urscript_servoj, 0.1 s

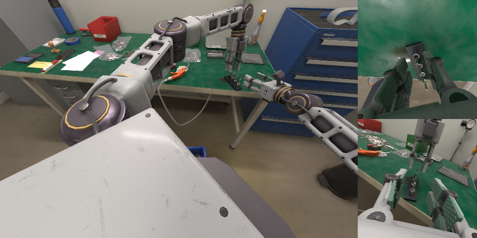R joints 76 10 -85 76 -86 13 -18, 658 275 102, 34 91 -24, 94 -35 -1, 50. L joints 96 40 -96 41 109 -96 -108, 714 430 75, -9 -24 -97, 94 -34 0, 34. Torso joints 135. Camera 73 63 464, 37 50 -78, 80 -60 0
servoj([1.3208, 0.1781, -1.4814, 1.3306, -1.5017, 0.2308, -0.3228]) # right
rq_move(141) # right
servoj([1.6772, 0.7002, -1.6777, 0.7240, 1.8939, -1.6810, -1.8805]) # left
rq_move(178) # left
set_torso([0.135])

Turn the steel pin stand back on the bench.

servoj([1.6462, 0.7206, -1.6893, 0.7753, 1.9031, -1.6308, -1.8619]) # left
rq_move(184) # left
